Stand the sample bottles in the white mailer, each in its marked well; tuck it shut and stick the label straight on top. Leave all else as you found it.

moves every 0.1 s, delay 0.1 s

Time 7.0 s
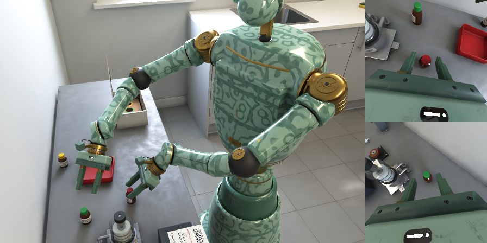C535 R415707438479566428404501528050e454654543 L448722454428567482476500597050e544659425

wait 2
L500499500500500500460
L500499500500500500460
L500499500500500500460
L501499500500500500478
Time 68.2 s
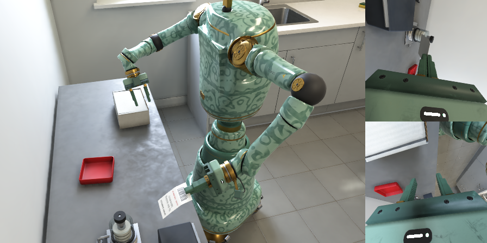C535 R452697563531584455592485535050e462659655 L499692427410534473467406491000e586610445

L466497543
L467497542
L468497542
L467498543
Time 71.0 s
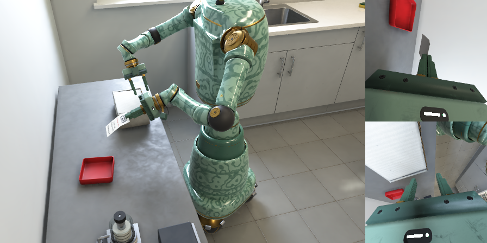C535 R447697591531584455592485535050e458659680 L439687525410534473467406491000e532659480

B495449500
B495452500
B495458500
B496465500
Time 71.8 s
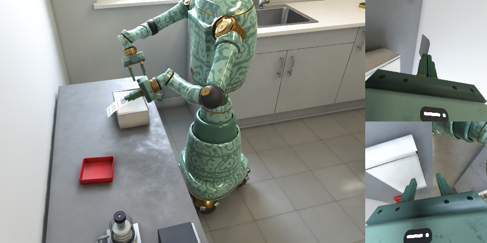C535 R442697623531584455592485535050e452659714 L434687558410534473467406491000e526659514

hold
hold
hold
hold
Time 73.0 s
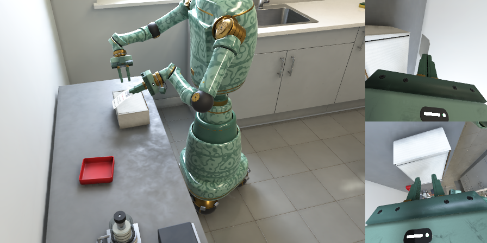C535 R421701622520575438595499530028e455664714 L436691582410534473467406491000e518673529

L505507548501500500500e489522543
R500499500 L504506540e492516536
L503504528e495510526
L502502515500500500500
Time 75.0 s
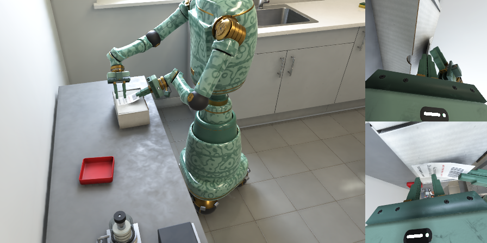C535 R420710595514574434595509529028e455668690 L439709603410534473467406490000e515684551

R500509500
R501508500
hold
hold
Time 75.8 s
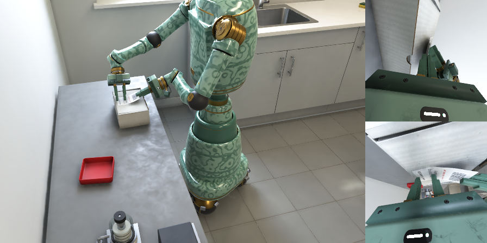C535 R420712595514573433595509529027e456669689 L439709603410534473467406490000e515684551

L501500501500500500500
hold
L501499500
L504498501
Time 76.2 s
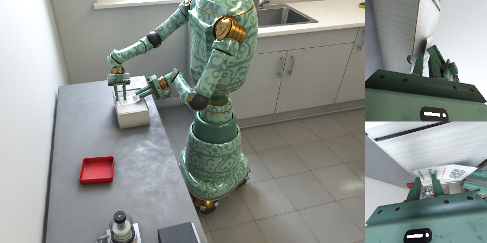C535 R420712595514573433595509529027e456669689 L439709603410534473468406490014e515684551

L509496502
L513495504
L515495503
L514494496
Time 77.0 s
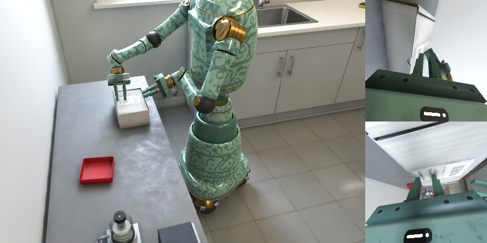C535 R420712595514574434595507529028e456669689 L449705597410534473467406490014e522685545

R524489508501500497500 L508485457e513477460
R528495509501499496500 L505481455e514473460
R528501508501499495500 L503479455e514470462
R521507506501500496500 L501479456e515467464
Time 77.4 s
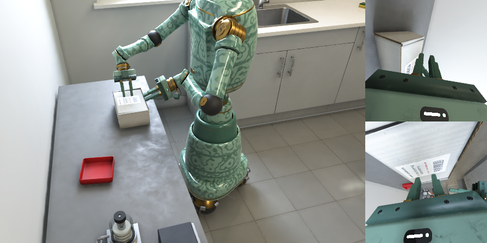C535 R430708598518574435596502529028e457670696 L452698578410534474467406490014e528675528

R511510504501500497500 L501479459e515466468
R505512501 L501484467
R502511500 L501488476
R500506501 L500493487
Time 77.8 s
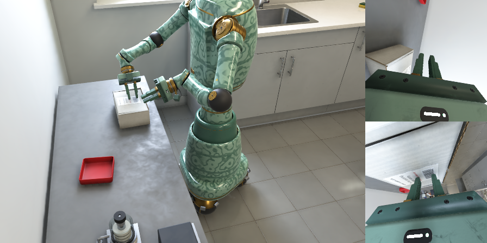C535 R435712599521574436596498529028e459672698 L452690562410534473467406490014e534661514

L500498496
R500505501500500502500
R501505501500500505500
R501505501499500507500
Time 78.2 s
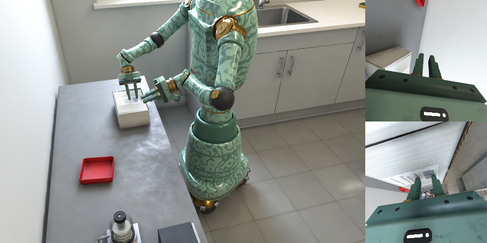C535 R435713600519573435596502529028e459673698 L452689560410534473467406490014e536658512

R501505501499500506500
R500505501500500504500
R500503501
R499494504501500500500
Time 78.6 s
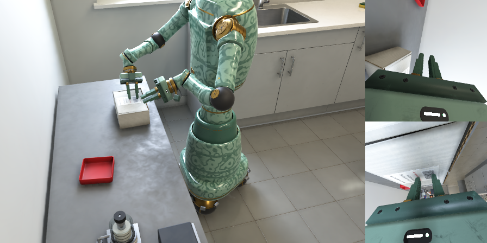C535 R435713600513573433595509529028e461674700 L452689560410534473467406490014e536659512

R497483508501500499500
R494472516501500498500
R491468524501500498500
R488469531501500497500
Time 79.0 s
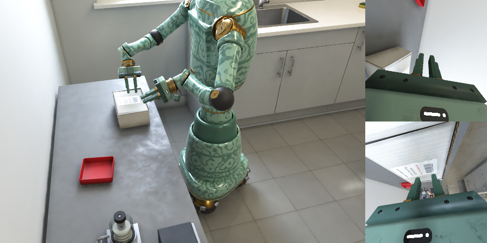C535 R433704605515574434596507529028e458671704 L452689560410534473467406490014e536659512

R485470536501499497500
R485470538501499497500
R486471536501500497500
R489477528
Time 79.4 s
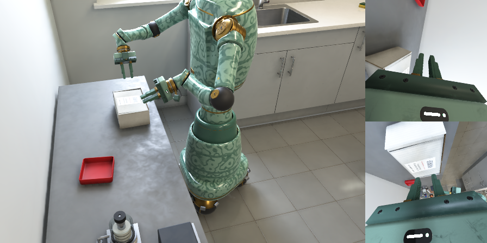C535 R427693618518574435596503529028e455663716 L452689560410534473467406490014e536659512

R492483521500500498500
R496491511
R498497504
hold
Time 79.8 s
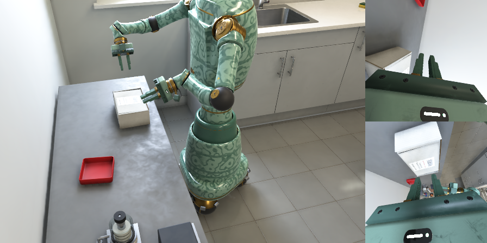C535 R424685628519574436596500529028e454658722 L452689560410534473467406490014e536659512

hold
hold
hold
hold
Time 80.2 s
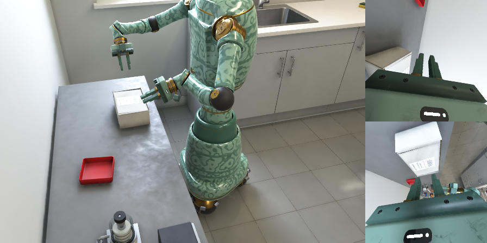C535 R424685628519574436596500529028e454657722 L452689560410534473467406490014e536659512

hold
hold
hold
hold
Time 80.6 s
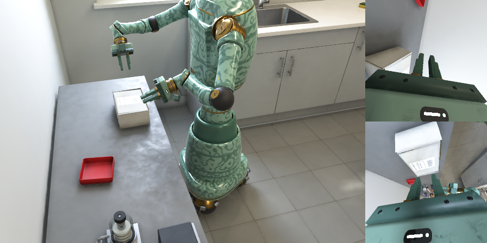C535 R424685628519574436596500529028e454657722 L452689560410534473467406490014e536659512

done
